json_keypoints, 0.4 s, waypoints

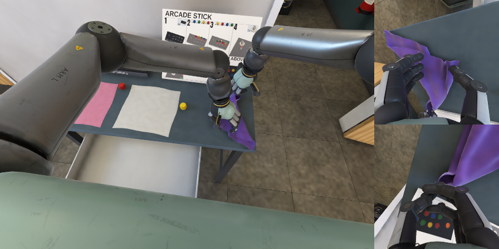R 699 -153 848, 24 0 -97, -55 83 -14, 0, tips 0 -7 143, 23 -14 125, 0 10 146, -23 -14 125. L 513 -95 835, -1 -26 -97, 25 94 -25, 53, tips 0 36 145, 23 -35 147, 0 -35 147, -23 -35 147. Base. Head 8 60. Camera 123 8 1476, 49 7 -87, 14 -99 0
{"right": {"points": [669.2, -153.6, 964.4, 704.0, -161.5, 849.4, 693.0, -145.0, 846.7], "thumb": [0.0, -6.9, 143.2], "index": [23.0, -14.4, 124.6], "middle": [0.0, 9.9, 146.0], "ring": [-23.0, -14.2, 124.6]}, "left": {"points": [514.1, -64.4, 951.5, 522.1, -60.7, 826.3, 503.6, -129.4, 844.6], "thumb": [0.0, 36.3, 145.1], "index": [23.0, -34.6, 146.8], "middle": [0.0, -34.8, 146.8], "ring": [-23.0, -35.2, 146.7]}, "base": [0.0, 0.0, 0.000], "head": [0.139, 1.045]}

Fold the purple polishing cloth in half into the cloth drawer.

{"right": {"points": [669.4, -153.2, 962.2, 704.2, -161.0, 847.2, 693.3, -144.5, 844.5], "thumb": [0.0, -2.3, 141.1], "index": [23.0, -14.0, 124.0], "middle": [0.0, 2.6, 143.0], "ring": [-23.0, -14.8, 124.3]}, "left": {"points": [513.6, -63.9, 941.4, 521.7, -60.1, 816.2, 503.2, -129.0, 834.5], "thumb": [0.0, 36.5, 145.2], "index": [23.0, -34.2, 147.0], "middle": [0.0, -34.4, 146.8], "ring": [-23.0, -34.9, 146.9]}, "head": [0.137, 1.042]}
